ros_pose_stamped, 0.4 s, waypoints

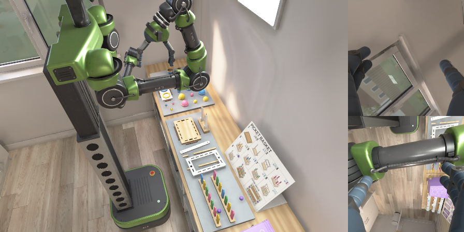R 278 -202 1579, -18 -7 -98, 98 2 -18, 110, tips 0 -65 146, 12 63 147, -12 63 147. L 174 594 1115, -4 87 -49, -51 -44 -74, 110, tips 0 64 146, 12 -63 147, -12 -63 147. Base. Camera 178 -983 2070, 13 69 -71, 96 -26 -7
right_pose: {position: {x: 0.2777, y: -0.2015, z: 1.5786}, orientation: {x: -0.694, y: -0.714, z: 0.089, w: 0.041}}
right_gripper: {position: 0.1104}
right_thumb: {thumb_x: 0.0000, thumb_y: -0.0645, thumb_z: 0.1459}
right_index: {index_x: 0.0115, index_y: 0.0629, index_z: 0.1471}
right_middle: {middle_x: -0.0115, middle_y: 0.0629, middle_z: 0.1471}
left_pose: {position: {x: 0.1737, y: 0.5944, z: 1.1146}, orientation: {x: -0.835, y: 0.218, z: 0.151, w: 0.482}}
left_gripper: {position: 0.1103}
left_thumb: {thumb_x: 0.0000, thumb_y: 0.0644, thumb_z: 0.1458}
left_index: {index_x: 0.0115, index_y: -0.0631, index_z: 0.1469}
left_middle: {middle_x: -0.0115, middle_y: -0.0631, middle_z: 0.1469}
base: {forward: 0.0000, left: 0.0000, turn_left: 0.000}

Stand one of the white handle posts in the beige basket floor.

right_pose: {position: {x: 0.3041, y: -0.2189, z: 1.5586}, orientation: {x: -0.575, y: -0.697, z: 0.400, w: 0.154}}
right_gripper: {position: 0.0784}
right_thumb: {thumb_x: 0.0000, thumb_y: -0.0465, thumb_z: 0.1456}
right_index: {index_x: 0.0115, index_y: 0.0453, index_z: 0.1467}
right_middle: {middle_x: -0.0115, middle_y: 0.0453, middle_z: 0.1467}
left_pose: {position: {x: 0.2625, y: 0.5396, z: 1.0646}, orientation: {x: -0.866, y: 0.187, z: 0.048, w: 0.460}}
left_gripper: {position: 0.0794}
left_thumb: {thumb_x: 0.0000, thumb_y: 0.0473, thumb_z: 0.1459}
left_index: {index_x: 0.0115, index_y: -0.0461, index_z: 0.1470}
left_middle: {middle_x: -0.0115, middle_y: -0.0461, middle_z: 0.1470}
base: {forward: -0.0006, left: -0.0002, turn_left: -0.001}
